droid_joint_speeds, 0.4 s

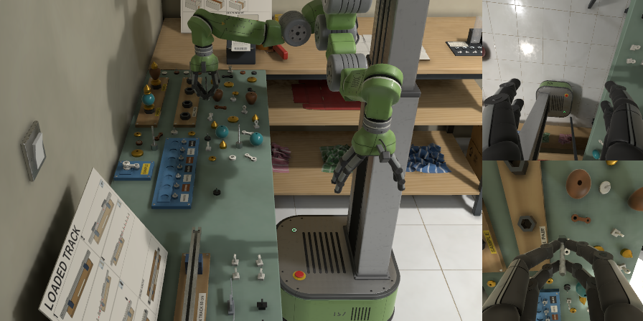R joints -9 -18 66 56 132 132 -38, 474 -133 86, -1 0 -100, -100 1 1, 5, tips 18 -10 147, 18 12 148, -18 5 146, -18 -7 146. L joints 94 -31 94 54 111 159 -160, 54 565 210, 0 0 -100, 100 7 0, 126, tips 18 74 147, 18 -74 147, -18 -74 147, -18 74 147. Torso joints 740. Base. Camera 343 1677 1016, 1 -83 -56, -100 0 -1

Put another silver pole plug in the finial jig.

[0.05, 0.75, -0.42, -0.46, 0.14, -0.22, 0.08, 1.00, 0.000, 0.000, 0.000, 0.000, 0.000, 0.000, 0.000, 0.000, 0.000, 0.000, 0.000, 0.000, 0.01, 0.00, 0.00, 0.00, 0.00, 0.00, -0.01, 0.00, 0.000, 0.000, 0.000, 0.000, 0.000, 0.000, 0.000, 0.000, 0.000, 0.000, 0.000, 0.000, 0.000, 0.000, 0.000, 0.000]
